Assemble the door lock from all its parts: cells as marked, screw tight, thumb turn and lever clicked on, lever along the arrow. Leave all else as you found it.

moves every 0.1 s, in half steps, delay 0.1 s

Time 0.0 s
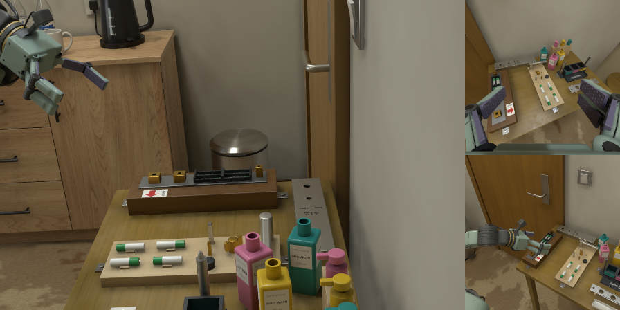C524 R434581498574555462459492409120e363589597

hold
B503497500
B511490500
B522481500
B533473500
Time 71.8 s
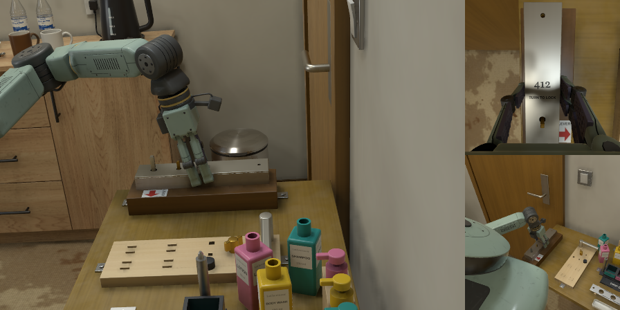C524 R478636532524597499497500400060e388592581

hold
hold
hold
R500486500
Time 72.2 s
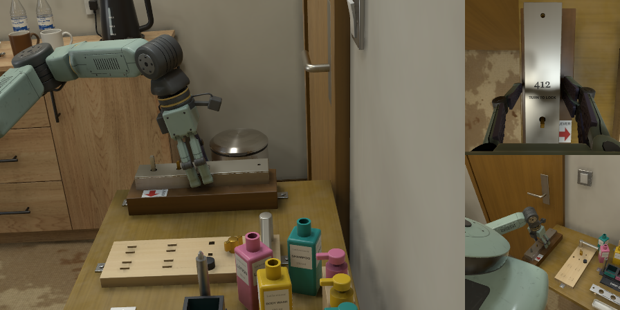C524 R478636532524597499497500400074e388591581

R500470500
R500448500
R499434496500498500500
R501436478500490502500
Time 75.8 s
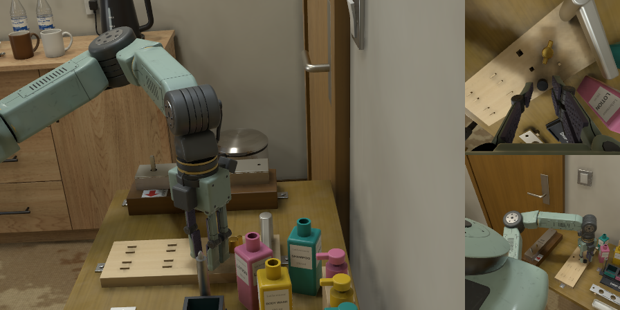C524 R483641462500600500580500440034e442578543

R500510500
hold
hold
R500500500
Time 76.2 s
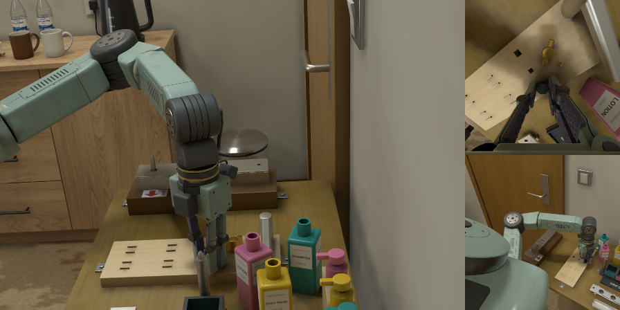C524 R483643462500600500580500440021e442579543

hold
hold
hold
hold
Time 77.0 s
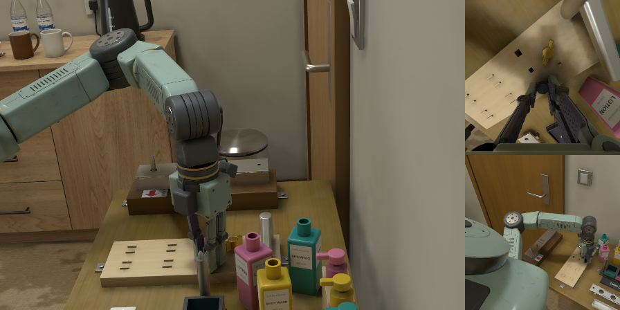C524 R483641462500600500580500440020e442579543

R502424504500498500500
R507428521500492500500e485474506
R514442545500482500500
R525466573500470500500
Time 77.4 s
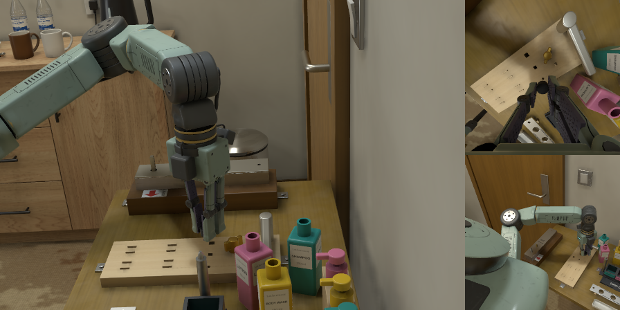C524 R484626465500600500582500443020e440573543

R534484594500460500500
R538496610500456502500
R538500610502456500500
R538502612502454500500
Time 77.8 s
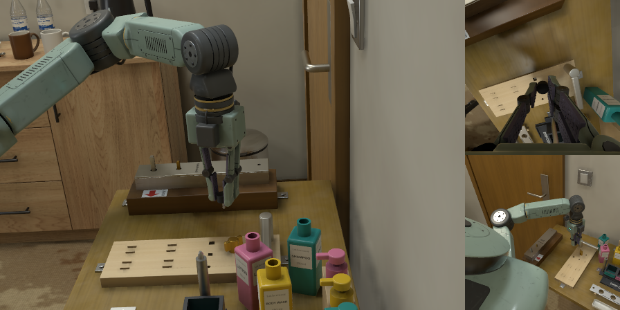C524 R491623485500600499595500469020e432571551

R538502612502454500500
R538502612500454500500e475508525
R538502610502456500500e480510521
R535500602502458500500
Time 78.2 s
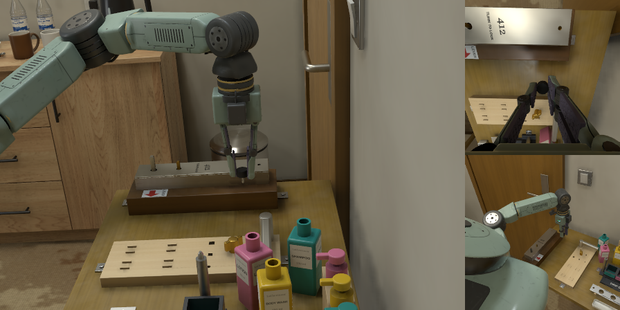C524 R500623509500600499600500503020e425571558

R532500593502462500500
R525500571502470498500
R518500548500480498500
R509500527500488500500
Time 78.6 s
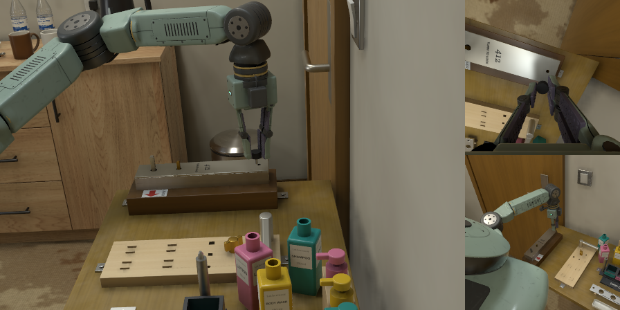C524 R506623526500600500596500527020e423573560

R506500517500494500500
R503500506502498500500
hold
hold
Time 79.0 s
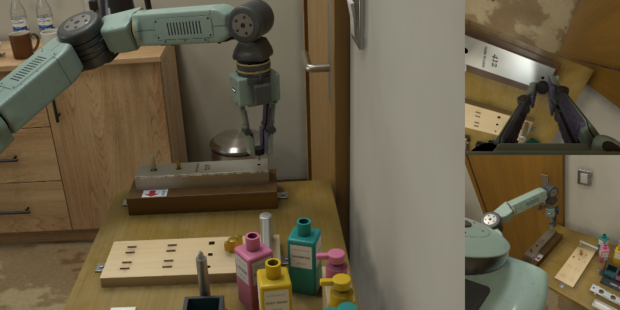C524 R507623529500600500595500532020e423573560

hold
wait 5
R499506504
R497510508
R497510508
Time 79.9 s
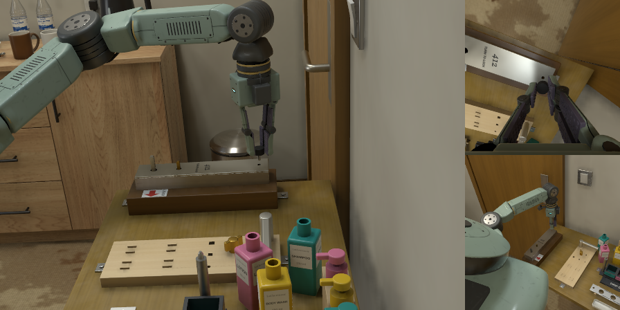C524 R507624529500600500595500531020e423573560

R499508506
R499510504
R498512502
R500514500
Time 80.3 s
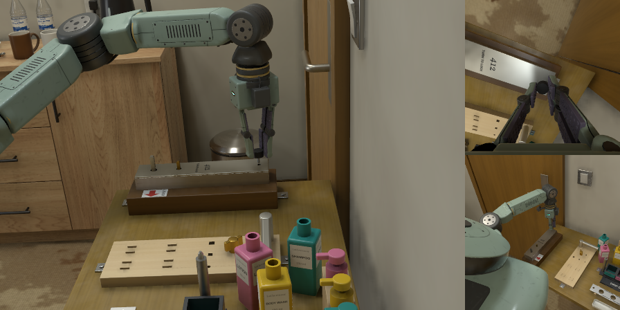C524 R507626531500600500595500531020e422574561

R500516498
R500518500
R500516500
R500508500
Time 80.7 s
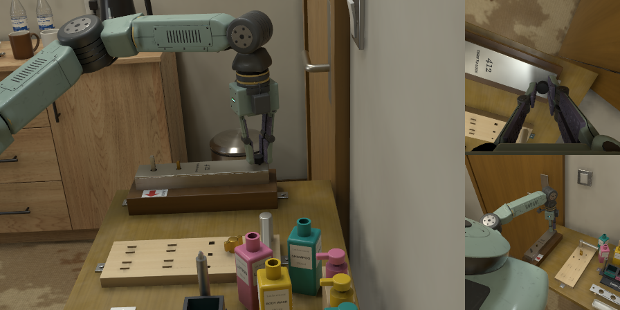C524 R507629531500600500595500531020e422575562

hold
hold
R500504500500544500500
R500504500500590500500
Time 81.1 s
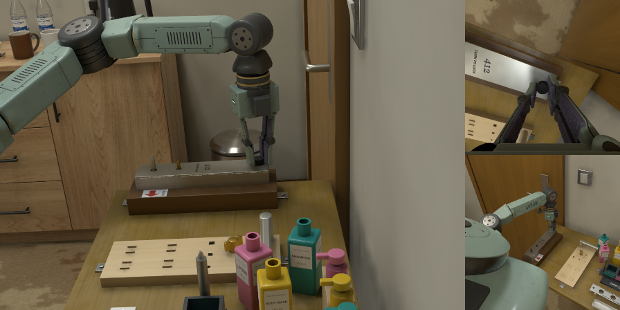C524 R507630531500600500596500528020e422575562

R500504500500610500500
R500504500500610500500
R500504500500610500500
R500504500500612500500
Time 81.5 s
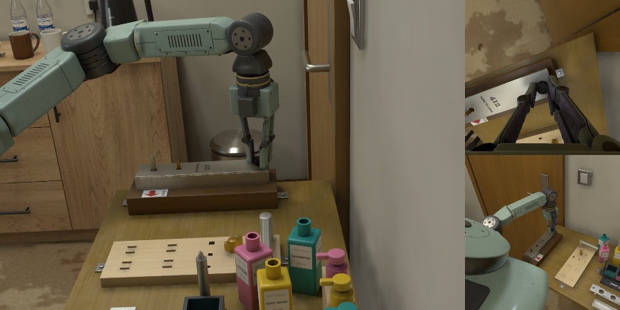C524 R507630531500600500588500453019e423579563

R500504500500614500500
R500504500500614500500
R500504500500612500500
R500504500500612500500
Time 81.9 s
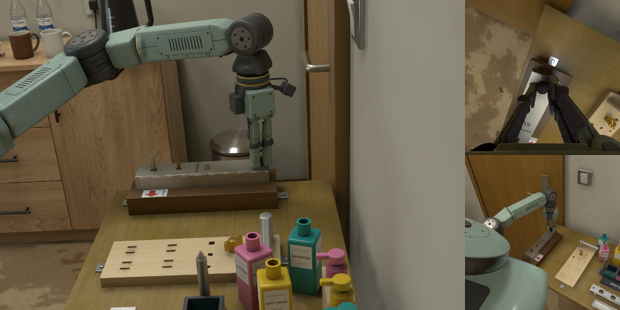C524 R507630531500600500526500403019e423582564

R500504498500612500500
R500504498500612500500
R500504498500614500500
R500504498500614500500
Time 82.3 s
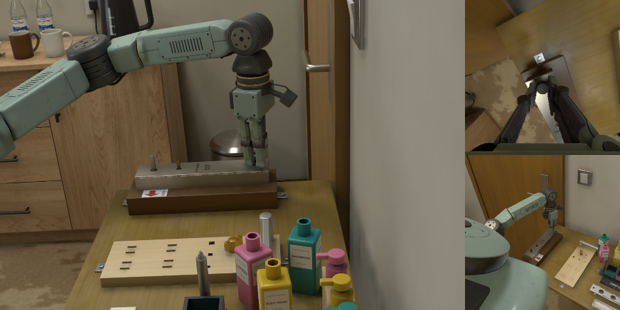C524 R507630531500600500449500414019e424585564

R500504498500614500500e500496500
R500504498500614500500
R498504498500612500500
R498504498500612500500
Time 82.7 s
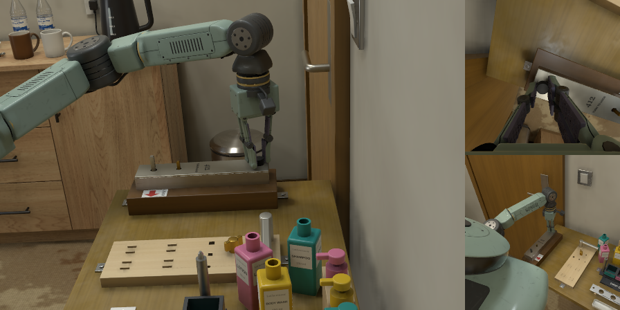C524 R507630531500600500402500479019e424586564

R498504498500612500500
R498502498500612500500e500490498
R498502498500614500500
R498502498500612500500
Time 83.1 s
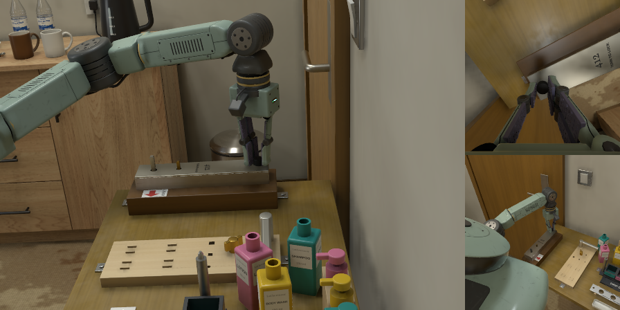C524 R507630531500600500418500557019e424586564

R498502498500612502500
R498502498500608502500
R498502500500566500500
R498502500500526500500
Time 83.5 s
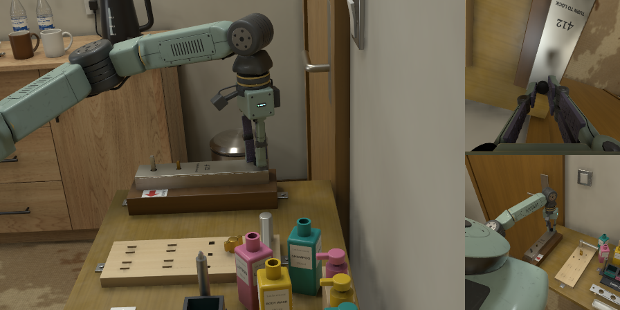C524 R507630531500600500479500598019e425588564

hold
hold
R498502500500506502510
R498502500500510502509
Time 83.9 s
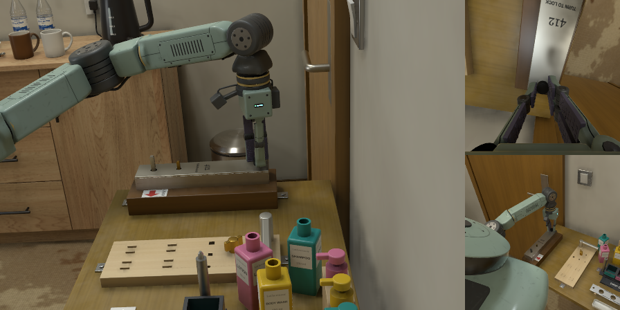C524 R507630531500600500484500599019e425588564

R498502500500508500500
R500500500500496500500
R500500500500458500500
R500500500500418500500
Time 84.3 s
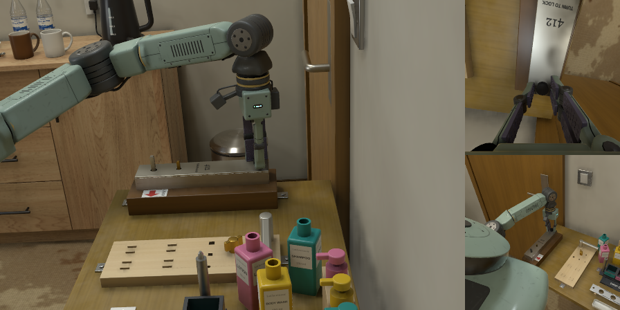C524 R507630531500600500483500599029e425588565

R500500500500400500500
R500500500500394500500
R500500500500396500500
R500498500500396500500
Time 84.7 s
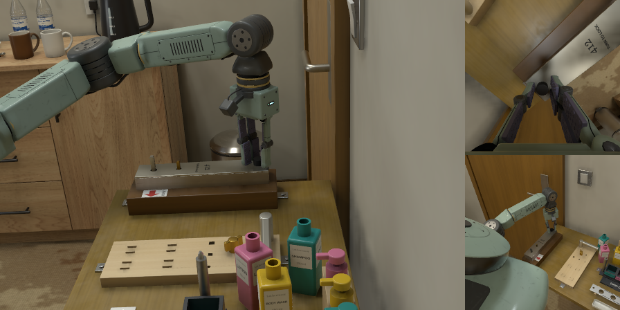C524 R507630531500600500422500563029e424586564

R500500500500394500500
R500500500500396500500
R500500500500394500500
R500500500500394500500
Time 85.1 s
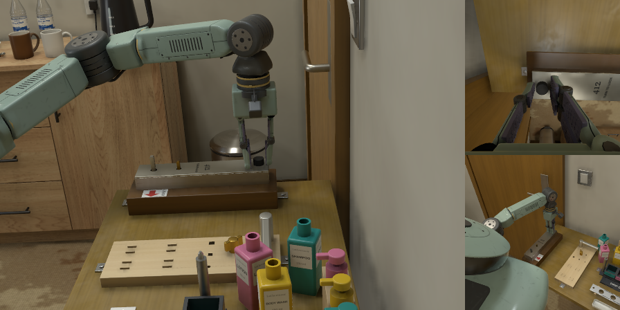C524 R507630531500600500400500491029e424583564

R500500500500394500500e494478497
R500500500500394500500
R500500500500394500500
R500500500500394500500
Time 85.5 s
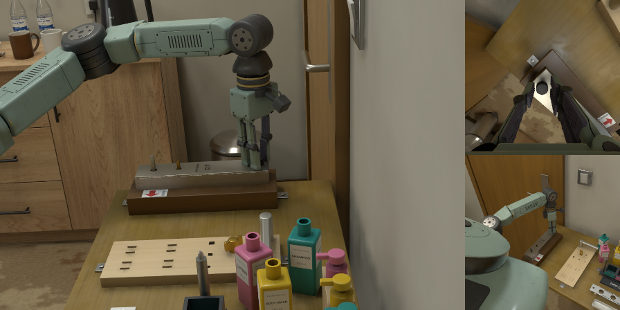C524 R507630531500600500434500424029e423579563

R500500500500394500500
R500500500500396500500
R500500500500392500500
R500498500500394500500e498498500
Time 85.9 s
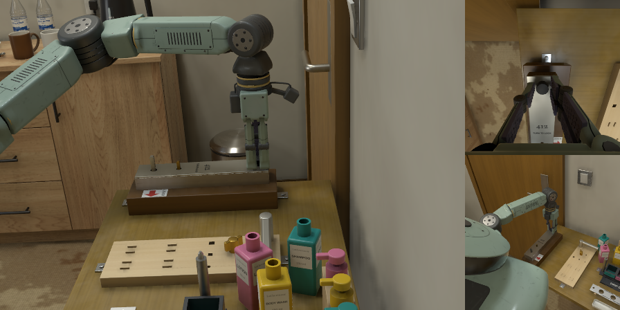C524 R507630531500600500506500400029e422575562

R500500500500394500500
R500500500500394500500
R500500500500394500500e500500500
R500500498500396500500e502512504
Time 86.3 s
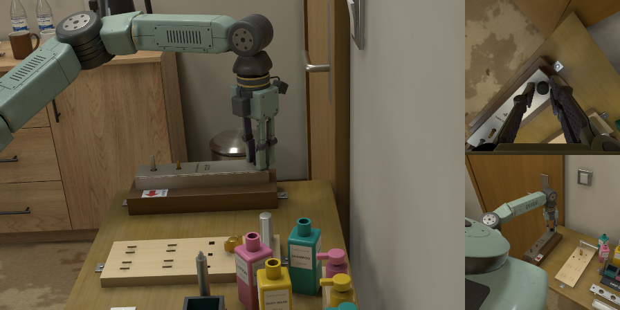C524 R507630531500600500574500433029e422573561

R500502500500396500500
R500500500500396500500e500500500
R500498500500394500500e500506502
R500500500500402500481
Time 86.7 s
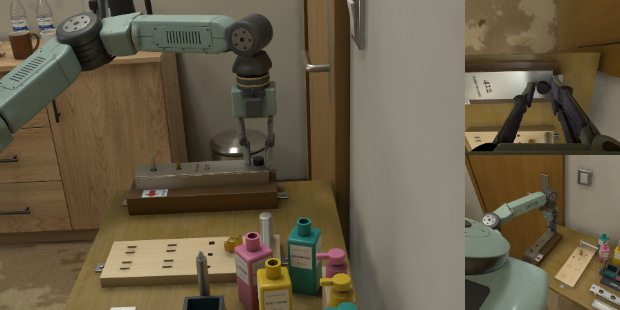C524 R507630531500600500600500503029e422574562

R500500500500430500500
R500500500500466500500
hold
R500500500500506500500
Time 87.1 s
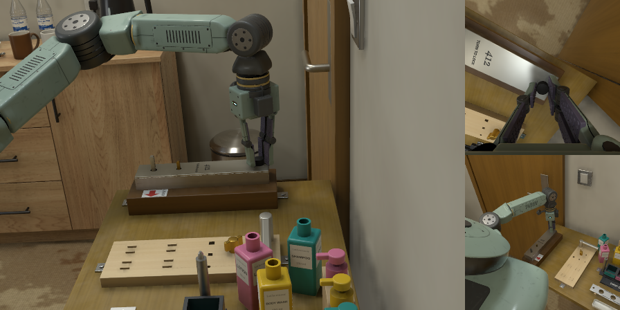C524 R507630531500600500589500545021e421573561

R500500500500542500500
R500500500500582500500
R500500500500602500500
R500500500500606500500
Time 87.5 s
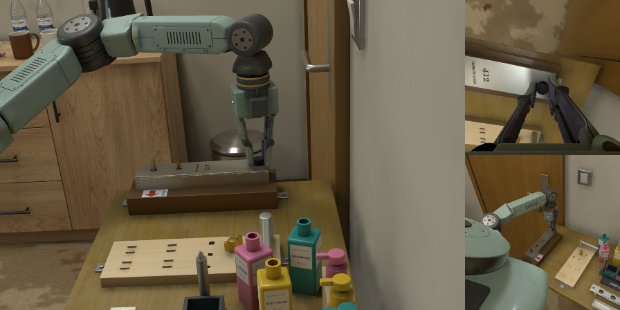C524 R507630531500600500600500507020e422574562

R500500500500606500500
R500500500500604500500
R500500500500606500500
R500500500500606500500
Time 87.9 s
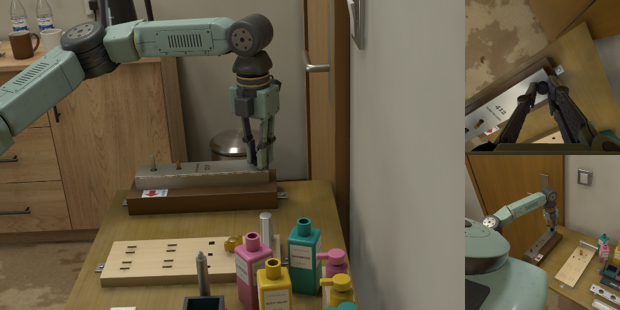C524 R507630531500600500576500435019e422578563

R500500500500604500500
R500500498500606500500
R500500498500606500500
R500500498500604500500
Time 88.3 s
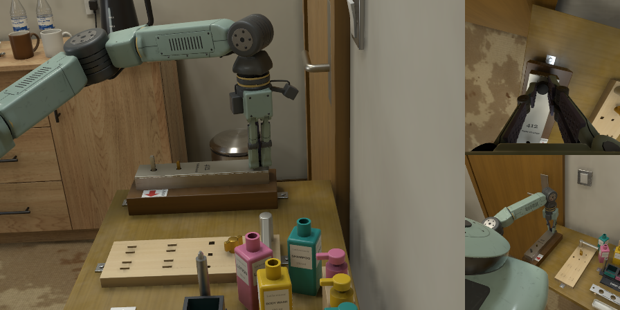C524 R507630531500600500510500400019e423582564

R500500498500606500500
R500500498500606500500
R498500498500606500500
R498500498500608500500e502520504
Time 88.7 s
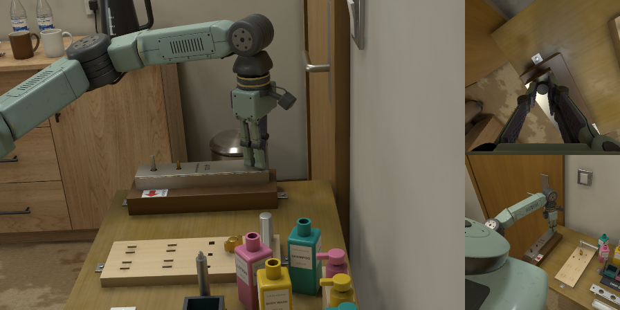C524 R507630531500600500438500422019e424585564

R498500498500604500500
R498500498500604500500e496490501
R498500498500604500500
R498500498500608500500
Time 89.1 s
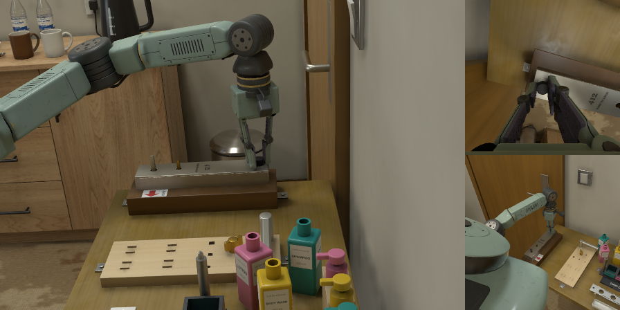C524 R507630531500600500401500487019e424587564

R498500498500608500500
R498500498500606500500
R498500498500606500500e496494501
R498500500500604500500e494482499
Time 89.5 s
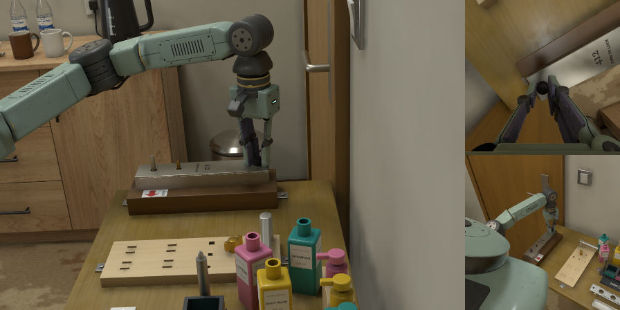C524 R507630531500600500420500560019e425588564

R498500500500606500500
R498500500500600500500
R498500500500562500500
R498500500500524500500
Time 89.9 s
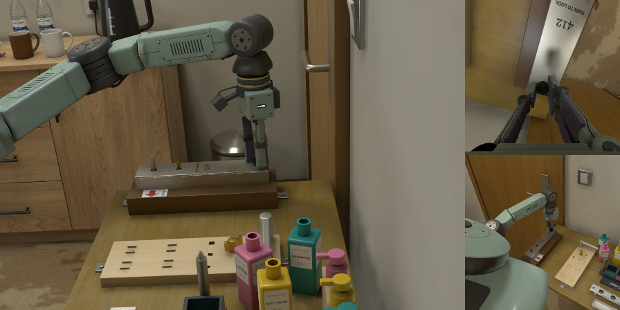C524 R507630531500600500479500598019e424586564

hold
hold
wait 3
R498500500500504500510
R498500500500510500500
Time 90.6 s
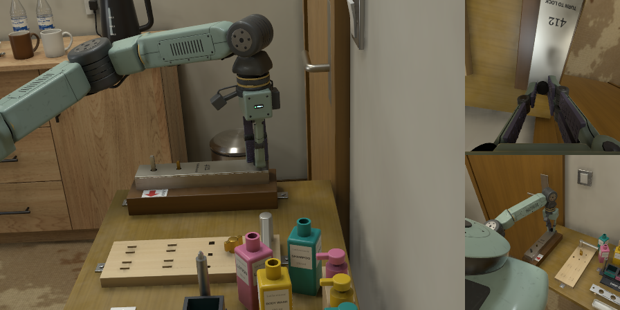C524 R507630531500600500484500599019e424587564

hold
R500500500500496500500
R500500500500458502500
R500500500500418500500
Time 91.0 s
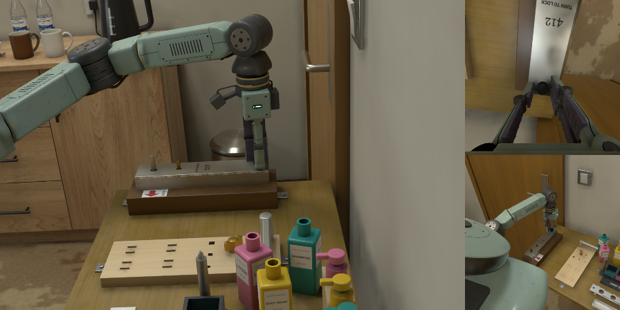C524 R507630531500600500487500599030e424587564

R500500500500398500500
R500498500500394500500
R500500500500394500500
R500500500500396500500
